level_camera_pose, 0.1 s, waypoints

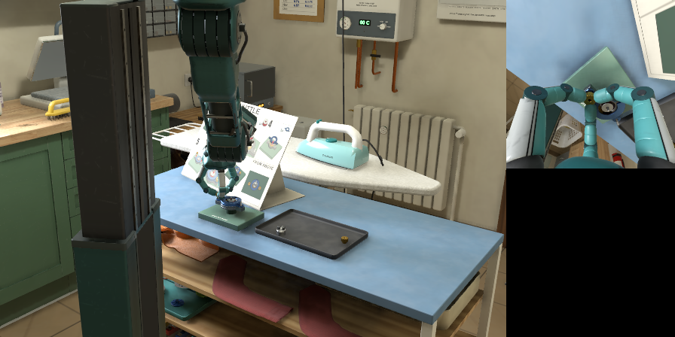R -93 631 1584, 0 100 -1, 95 0 -31, 14, tips 0 -16 135, 13 7 135, -12 7 135. Base. Camera 691, 0 32 95, 100 -1 0
R477658646500600499595500469014t500500500i500500500m500500500 B500500500

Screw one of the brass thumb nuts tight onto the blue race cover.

R477658646500600500537500407000t500510493i486492489m513492489 B501500500
